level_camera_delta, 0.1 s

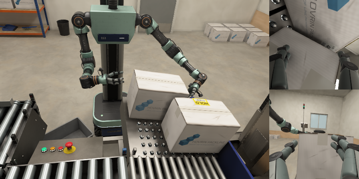R -43 684 1001, 98 -19 9, 7 -12 -99, 92, tips 0 -55 146, 12 54 147, -12 54 147. L 407 810 958, -61 21 -77, 26 -86 -44, 126, tips 0 75 145, 12 -74 147, -12 -75 146. Camera 1613, 4 62 79, 100 -7 0

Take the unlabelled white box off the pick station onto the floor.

R500500500500500500501t500500500i500500500m500500500 L470494495497509501500m500501500
